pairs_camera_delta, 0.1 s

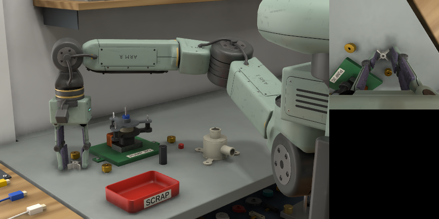R -210 116 1165, 1 96 27, -100 -1 8, 38. Camera 444, -1 -96 -27

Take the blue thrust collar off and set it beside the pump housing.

position x=+2 y=-22 z=-5 rotation rx=+0.0 ry=-0.5 rz=-0.1
